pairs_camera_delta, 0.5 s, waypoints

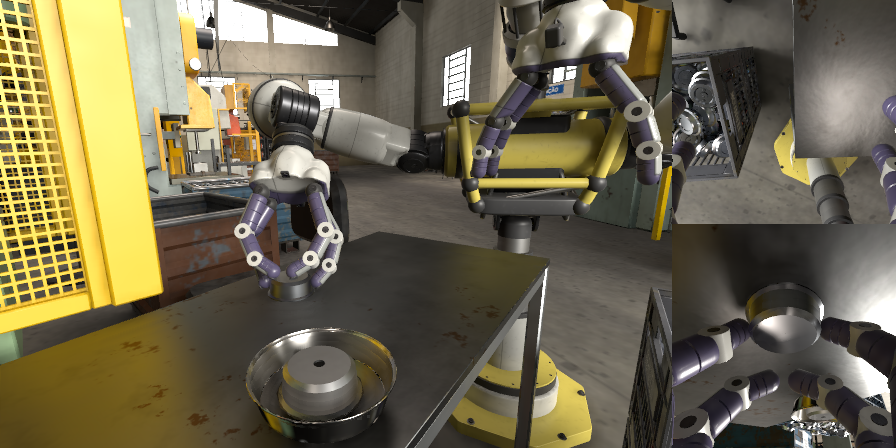R -86 87 605, 0 95 -32, 100 -2 -6, 70, tips 29 -46 234, 29 49 235, -29 16 227, -29 -18 227. L 366 -95 572, 3 98 22, -72 -13 68, 202, tips 29 117 235, 29 -117 235, -29 -117 235, -29 117 235. Camera 257, -3 -98 -22

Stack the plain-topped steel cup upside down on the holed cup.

R: position x=+0 y=-16 z=-3 grip=-14 thumb thumb_x=+0 thumb_y=+22 thumb_z=-5 index index_x=+0 index_y=-32 index_z=-8 middle middle_x=+0 middle_y=+0 middle_z=+0 ring ring_x=+0 ring_y=+0 ring_z=+1 | L: position x=+0 y=+0 z=+0
